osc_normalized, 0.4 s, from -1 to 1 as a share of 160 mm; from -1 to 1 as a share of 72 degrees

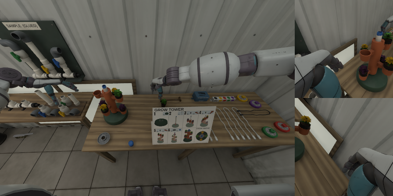R 655 -93 246, 0 0 -100, 91 41 0, 70, tips 22 13 153, 30 103 155, 6 103 154. L 613 539 282, -21 -38 -90, -87 50 0, 119, tips 22 14 152, 30 -130 154, 6 -130 154. Base. Camera 132 -3 786, 66 -2 -75, -4 -100 0

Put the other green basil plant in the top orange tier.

[0.080, -0.452, -0.367, 0.000, 0.000, 0.043, -0.19, 0.000, 0.000, 0.000, 0.000, 0.000, 0.000, 0.000, 0.000, 0.000, 0.000, 0.000, 0.000, 0.000, 0.000, 0.000, -1.00, 0.000, 0.000, 0.000, 0.000, 0.000, 0.000, 0.000, 0.000, 0.000, 0.000, 0.000, 0.000]
